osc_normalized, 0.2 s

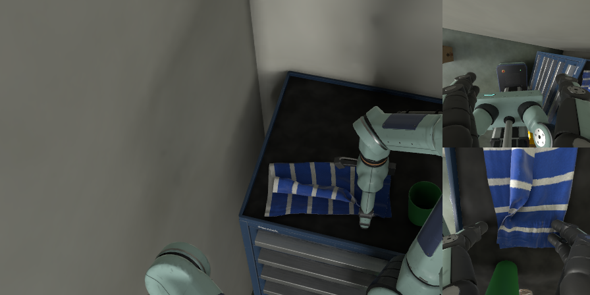R 115 -515 981, 1 2 -100, -15 -99 -2, 125, tips 0 -69 177, 15 79 175, -15 78 175. L 442 -83 1239, 0 0 -100, 0 -100 0, 152, tips 0 92 177, 15 -91 178, -15 -91 178. Camera 221 338 2569, 14 -52 -84, -99 -8 -11

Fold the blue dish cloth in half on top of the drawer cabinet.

[0.006, 0.038, 0.000, 0.000, 0.000, 0.000, -0.51, 0.000, 0.000, 0.000, 0.000, -0.010, 0.003, 0.000, -0.017, 0.003, 0.000, 0.000, 0.000, 0.000, 0.000, 0.000, -1.00, 0.000, 0.000, 0.000, 0.000, 0.000, 0.000, 0.000, 0.000, 0.000]
